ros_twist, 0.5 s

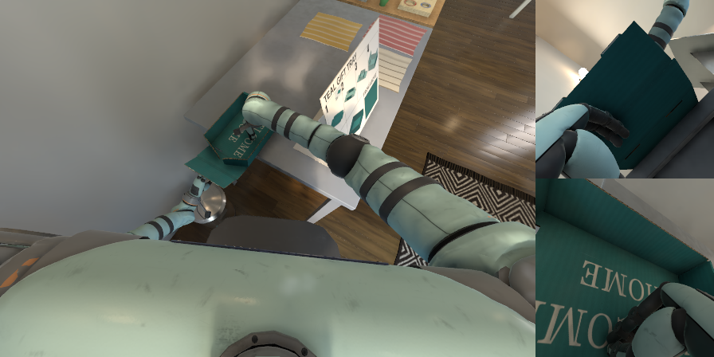R 505 117 811, -21 -12 -97, 83 50 -24, 0, tips 10 29 103, 17 35 103, 4 38 103. L 363 251 765, 87 -43 -27, -24 11 -96, 58, tips 12 -4 105, 17 -75 105, 4 -73 105. Base. Head 6 63. Camera 89 9 1400, 39 4 -92, 10 -100 -1

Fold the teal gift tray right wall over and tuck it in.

right_twist: {linear: {x: 0.000, y: 0.000, z: 0.001}, angular: {x: 0.00, y: 0.00, z: 0.00}}
right_gripper: {position: 0.000}
right_thumb: {thumb_x: 0.000, thumb_y: 0.000, thumb_z: 0.000}
right_index: {index_x: 0.000, index_y: 0.000, index_z: 0.000}
right_middle: {middle_x: 0.000, middle_y: 0.000, middle_z: 0.000}
left_twist: {linear: {x: -0.049, y: 0.008, z: 0.012}, angular: {x: 0.02, y: 0.01, z: 0.00}}
left_gripper: {position: 0.062}
left_thumb: {thumb_x: 0.000, thumb_y: 0.000, thumb_z: 0.000}
left_index: {index_x: 0.000, index_y: 0.000, index_z: 0.000}
left_middle: {middle_x: -0.002, middle_y: -0.005, middle_z: -0.002}
cmd_vel: {linear: {x: 0.000, y: 0.000}, angular: {z: 0.000}}
head: {pan: 0.00, tilt: 0.00}
